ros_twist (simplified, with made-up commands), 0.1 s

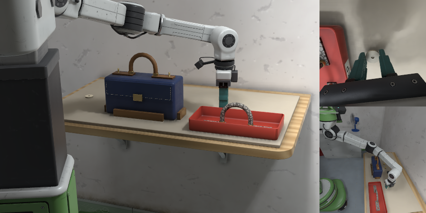R 664 -526 49, 0 0 -100, 98 -22 0, 31. Base. Camera -962 -239 595, 95 -4 -32, -5 -100 -3

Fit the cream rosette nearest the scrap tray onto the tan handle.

twist: {linear: {x: -0.010, y: 0.162, z: 0.174}, angular: {x: -0.01, y: -0.02, z: -0.25}}
gripper: {position: 0.000}
cmd_vel: {linear: {x: 0.000, y: 0.000}, angular: {z: 0.00}}
